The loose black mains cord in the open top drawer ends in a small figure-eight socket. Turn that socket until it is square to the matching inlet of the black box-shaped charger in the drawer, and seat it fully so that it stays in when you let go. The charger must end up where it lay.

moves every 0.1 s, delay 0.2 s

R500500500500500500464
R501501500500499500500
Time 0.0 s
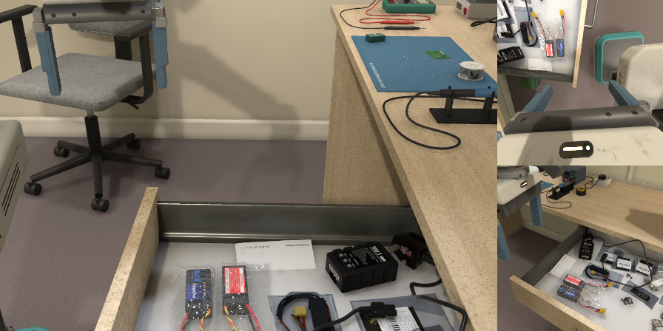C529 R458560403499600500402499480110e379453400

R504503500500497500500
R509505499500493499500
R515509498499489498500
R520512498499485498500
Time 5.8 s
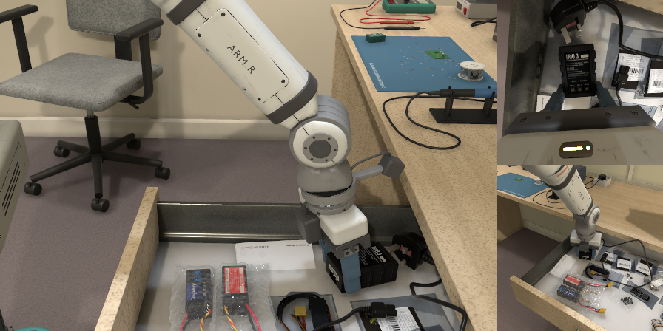C529 R532628401519598506532500405057e452508398

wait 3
R499500500501498500500
R499500500501496500500
R499499500500492500500
R500499500500488500500
R500499499500485499500
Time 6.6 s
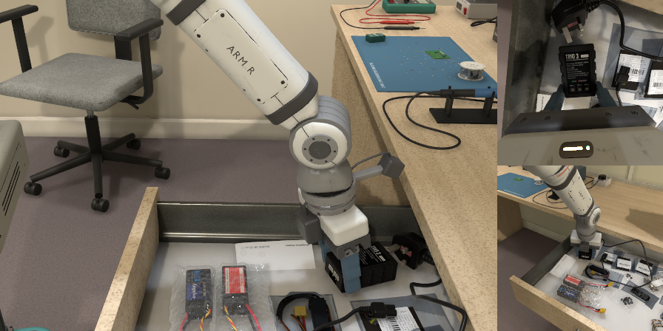C529 R532628402519598508536500407057e452508398

R499499499500483499500
R498499499500482500500
R498499500500481500500
R499499499500481500500
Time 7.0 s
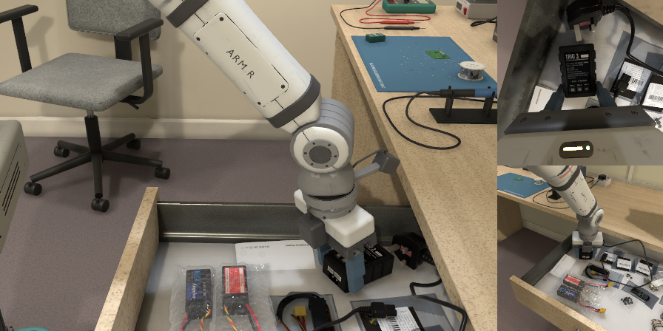C529 R531628401517598512557500418057e452509396

R499499500500482500500
R500499500500482500500
R500499500500481500500
R501499500500481500500
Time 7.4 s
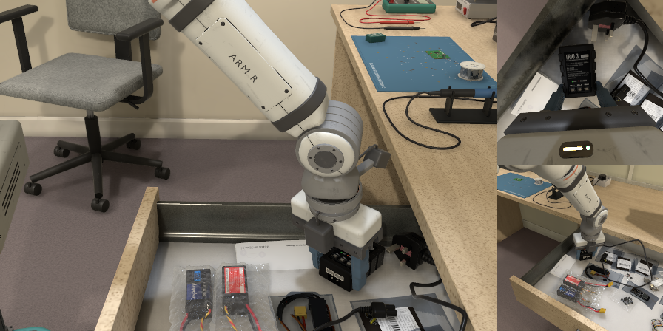C529 R531628401513598516577500436057e453510395

R501500501500482500500
R502500502500482500500
R501500502500481500500
R501500501500482499500
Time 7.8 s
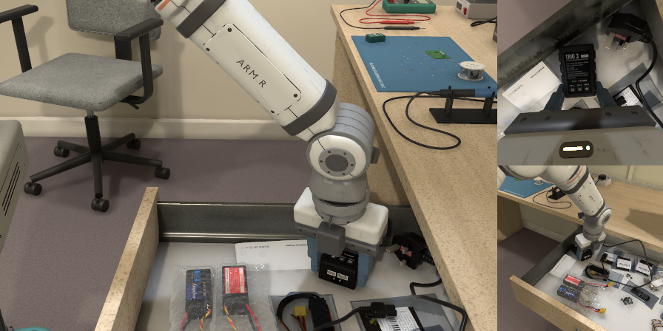C529 R531628402508598519592500460057e454513394

R501500501500483499500
R502500502500485500500
R502500504500488500500
R501499504500493500500
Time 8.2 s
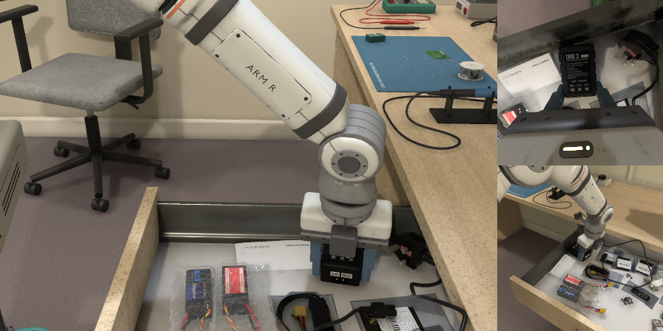C529 R532628402503598521599500485057e456516394

R500499503500496500500
R500500504
hold
hold
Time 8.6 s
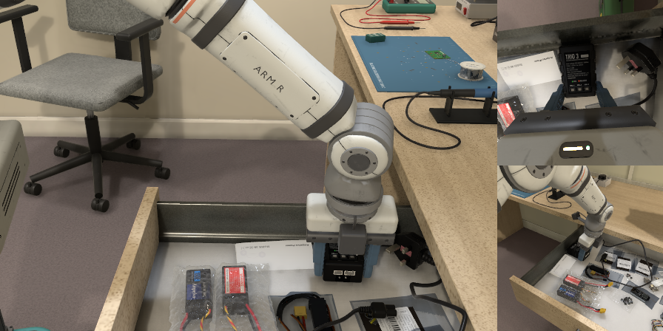C529 R533628403501598520600500495057e456517394

R500499500500500500500
hold
hold
hold
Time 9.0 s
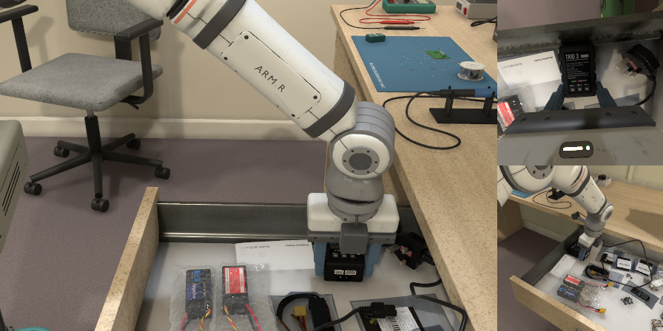C529 R533628403501598520600500496057e456517395

R500500500500500500513
hold
hold
R499500500
hold
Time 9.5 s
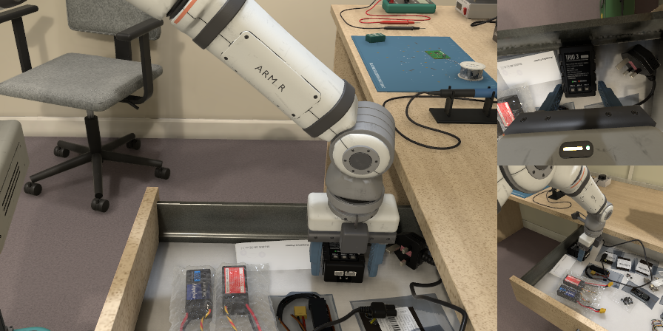C529 R533628403501598520600500496070e456517395

R500498501500501500500
R499495502501501500500
R499489501501501500500
R500483498500502500460
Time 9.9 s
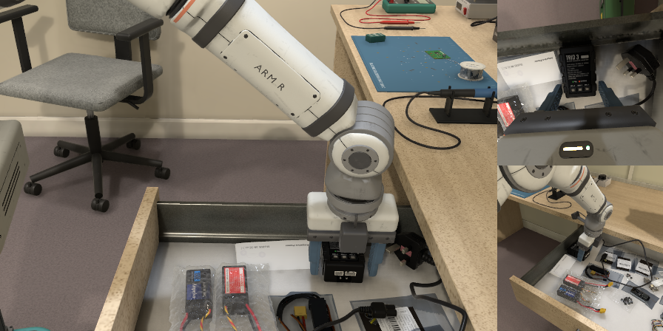C529 R532627404501598520600500495070e456516395

R501481495500505501460
R501483494500508501462
R502488493500513501500
R503493493500517501500
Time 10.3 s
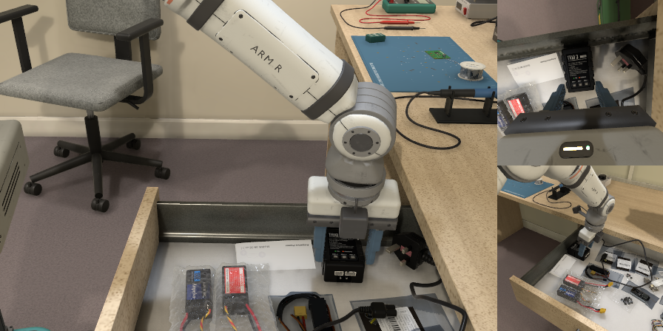C529 R533620402502598521599500488049e454512394

R503497492500518501500
R503498492500519501500
R503498492500519500500
R504498492499519500500
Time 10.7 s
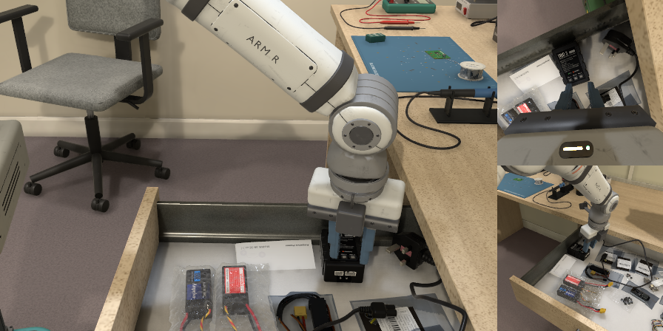C529 R534618399506598519593502463029e453510392

R503498492499519501500
R503499492500519501500
R503500492500519501500
R503500492500519501500
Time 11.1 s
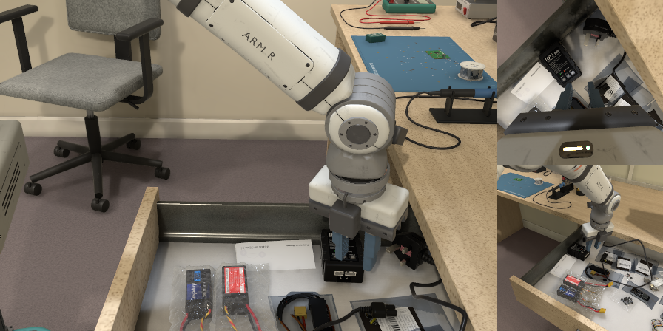C529 R535617395510598516579502438029e452508392

R503501492500519501500
R503502491500519501500
R504503491500519501500
R504504491500519501500
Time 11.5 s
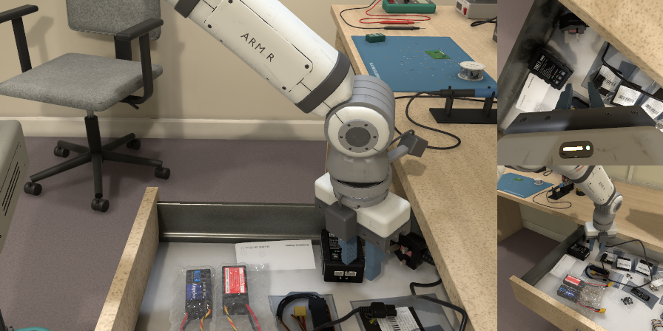C529 R536618392513598513558503419029e452509391

R503504491500519501500
R503503491499519501500
R503503491499519500500
R503503491500519500500
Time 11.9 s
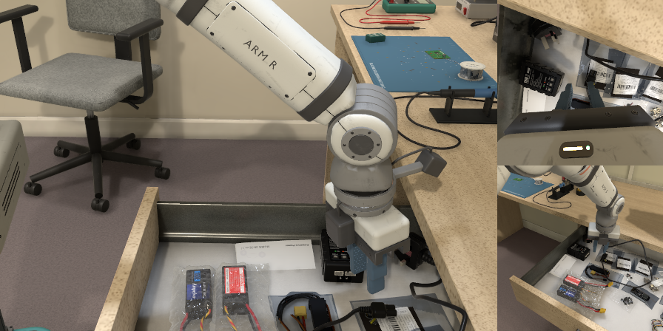C529 R538619388514599509533504406029e453510390

R503503492500518501500
R503503493500516501500
R502503495500511500500
R501501496500507500500
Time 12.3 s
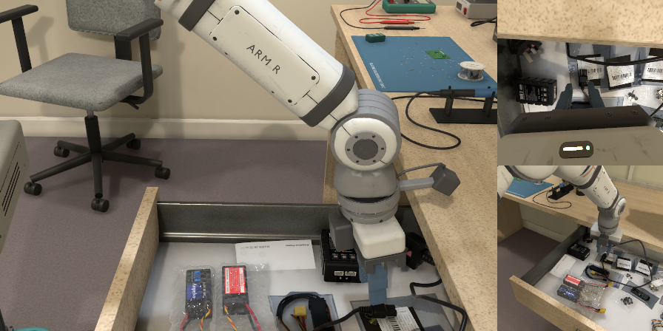C529 R539621384515599504507503400029e453512389

R500500498500504500500
hold
hold
R501502500499500500500
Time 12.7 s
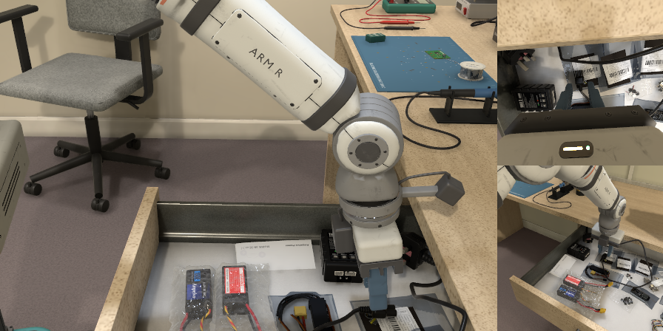C529 R539621383515599503500504400029e454512389

R501505500
R501509501499500501500
R501512501498500501500
R502513501
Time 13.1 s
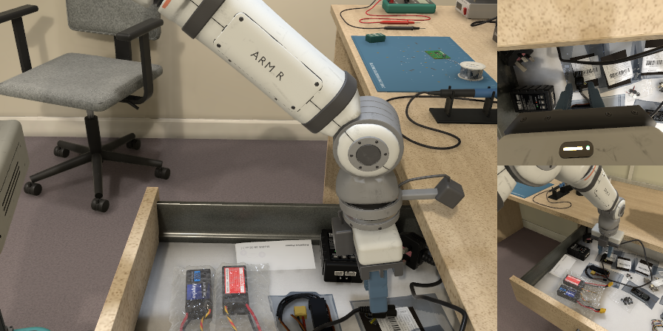C529 R540623383515599502500502400029e454514389

R502511501
R501507500
R500504500
R500501500
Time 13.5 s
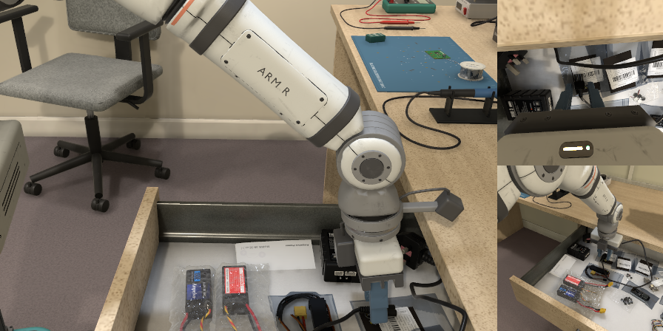C529 R540628383514599501500501400029e456517390

hold
R500500500500500500471
hold
hold
hold
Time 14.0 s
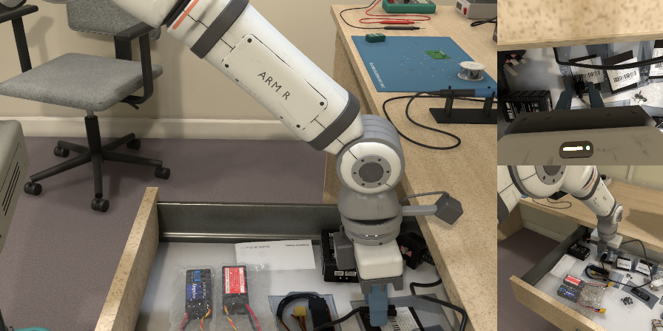C529 R540628383514599501500501400022e456518390

hold
hold
R500497501500498499500
R500494501500496498500
R499491502500493498500
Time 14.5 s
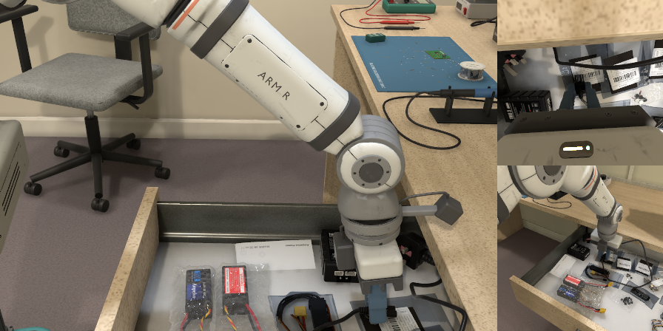C529 R540628384515599501501501400019e456517390

R498490502500489497500
R498490503500486497500
R497492503501484498500
R497495503500482499500
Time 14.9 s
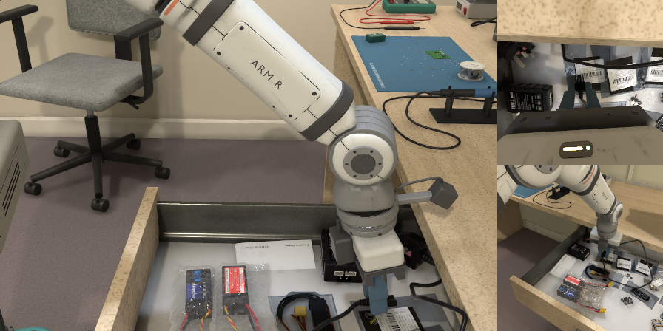C529 R540624385518598504516501401019e454513390

R496498503500481499500
R496500504500480500500
R497500504500480500500
R497500504500481500500
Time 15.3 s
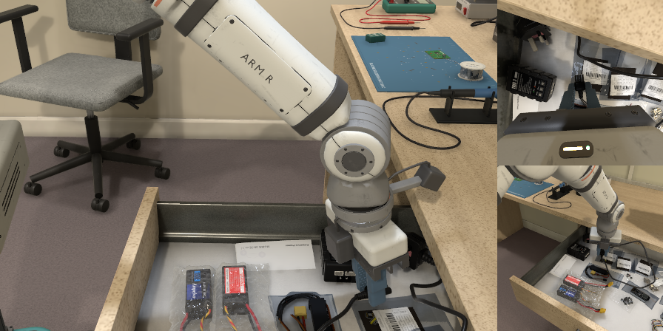C529 R538623386518598509542501409019e453511389

R496500504501481499500
R495500503501480499500
R495499503500480500500
R496499503500481500500
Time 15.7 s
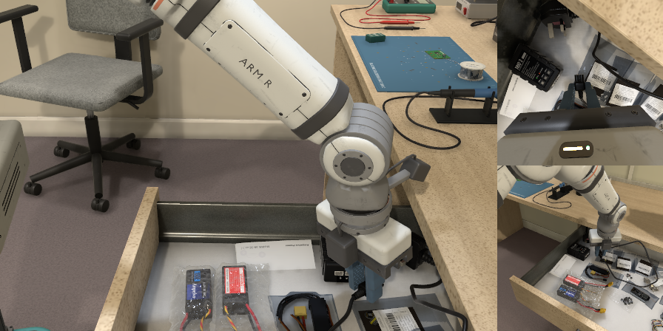C529 R537623388515598515567501425019e453511388

R496500504500481500500
R495500503500481500500
R495500503500481499500
R495501503500481499500
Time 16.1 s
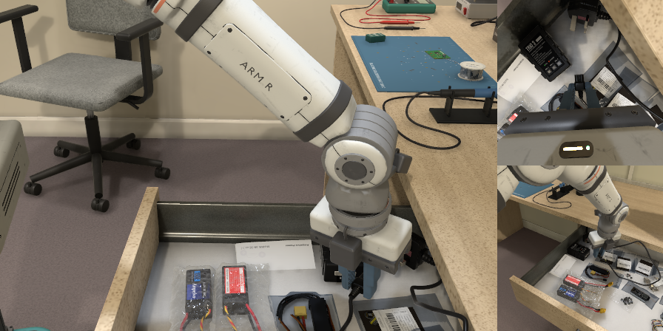C529 R535623389511598519585501447019e453512387

R495502502499481500500
R496504502498481501500
R496507502497482501500
R496509501495484500500
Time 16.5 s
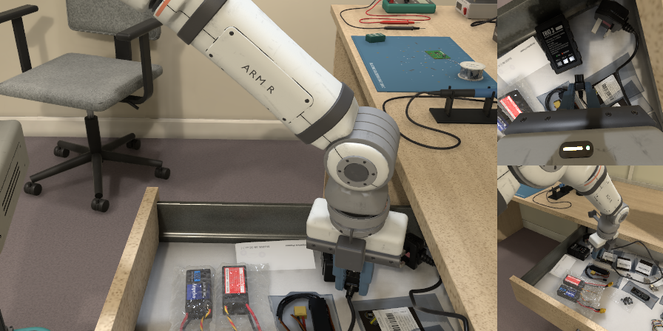C529 R533624390505598520596500473019e454514388

R498509500495486500500
R499506500496490500500
R499505500498494501500
R499502500499497500500
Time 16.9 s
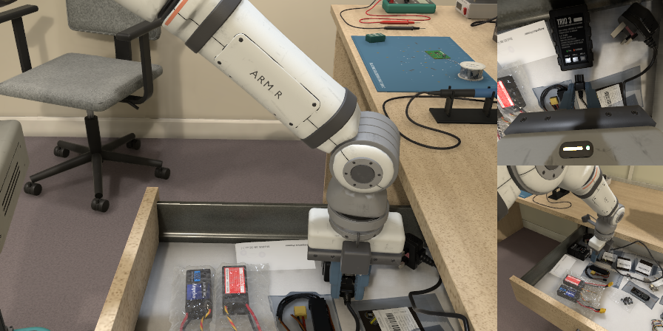C529 R532627390501599514600500493019e455516389

hold
hold
hold
hold
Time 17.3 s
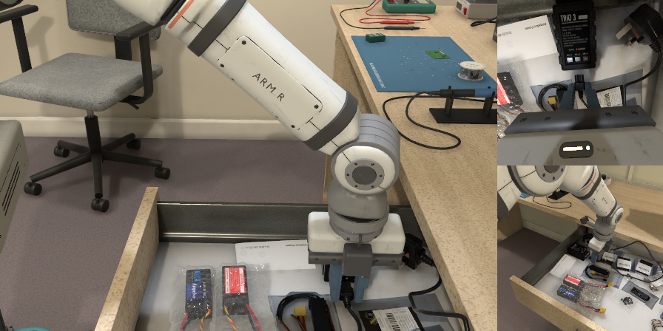C529 R532628390501599514600500496019e456517390

hold
R500500501
hold
R500501502
R500502503501500500500
R500503505
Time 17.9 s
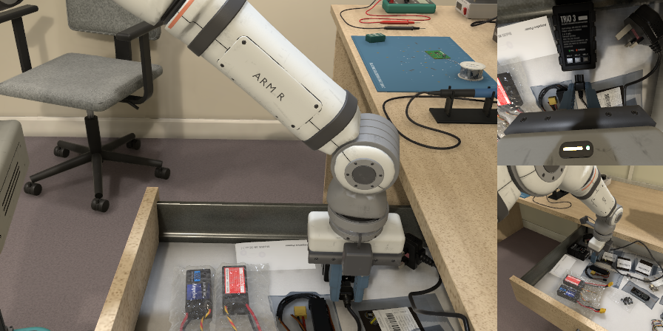C529 R532628391501599514600500495019e456517390

R501502505
R501501506
R500500506
R500500506
